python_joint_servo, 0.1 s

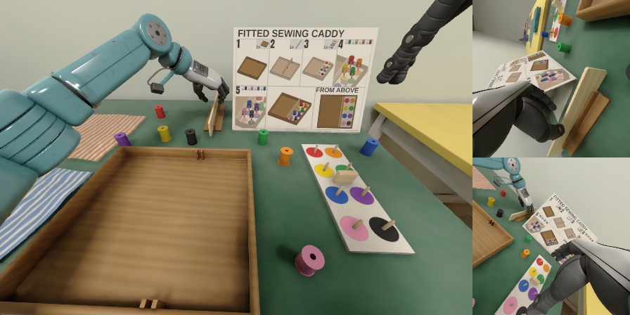R joints 163 48 -72 119 -72 109 -105, 451 -186 1020, 0 0 -100, 100 0 0, 96, tips 15 -12 123, 21 106 124, 4 106 125. L joints 122 15 -70 45 98 -63 -75, 820 78 865, 57 -1 -82, 1 100 0, 31, tips 15 -24 124, 21 -70 125, 4 -70 125. Torso joints 22. Base. Head 0 42. Camera 302 0 1070, 74 0 -67, 0 -100 0
right.servo_j([2.836, 0.836, -1.250, 2.069, -1.261, 1.895, -1.841])
right.gripper.move(0.096)
right.move_thumb(0.015, -0.012, 0.123)
right.move_index(0.021, 0.106, 0.124)
right.move_middle(0.004, 0.106, 0.125)
left.servo_j([2.129, 0.254, -1.222, 0.787, 1.714, -1.108, -1.301])
left.gripper.move(0.031)
left.move_thumb(0.015, -0.024, 0.124)
left.move_index(0.021, -0.070, 0.125)
left.move_middle(0.004, -0.070, 0.125)
torso.move(0.022)
base.move(0.000, 0.000, 0.000)
head.move(0.000, 0.732)

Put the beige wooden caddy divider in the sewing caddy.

left.servo_j([2.107, 0.239, -1.216, 0.755, 1.710, -1.093, -1.332])
left.gripper.move(0.032)
left.move_middle(0.004, -0.071, 0.125)
